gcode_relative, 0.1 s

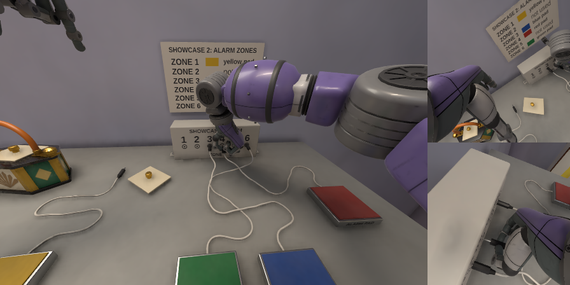R 650 -56 44, 26 35 -90, -6 -92 -38, 1, tips 18 35 106, 19 57 108, 7 45 63, -10 43 56. L 478 212 339, 0 0 -100, -100 0 0, 71, tips 15 12 123, 15 -104 124, 6 -43 75, -10 -40 66. Base. Head -3 26. Camera 228 -5 295, 89 -5 -45, -5 -100 0

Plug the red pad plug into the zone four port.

T1 G91 G1 X0.0 Y0.0 Z0.0 A0.0 B0.0 C0.0 S0.0
T2 G91 G1 X0.0 Y0.0 Z0.0 A0.0 B0.0 C0.0 S71.1
